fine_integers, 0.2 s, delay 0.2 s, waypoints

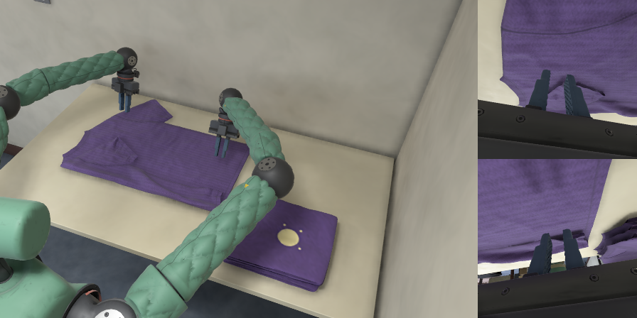R 859 -172 80, -57 -3 -82, 5 -100 0, 18. L 950 298 91, -38 -2 -93, -19 -98 10, 22. Base. Camera -194 -611 1192, 67 23 -71, 35 -94 3
85913,-17176,7961,29831,811,-9432,1767,95005,29786,9064,30111,-3126,-5866,2175,0,0,0

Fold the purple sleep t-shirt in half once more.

85873,-17104,7917,29748,803,-9660,1767,94970,29843,9000,30105,-3128,-5875,2175,1818,-109,83
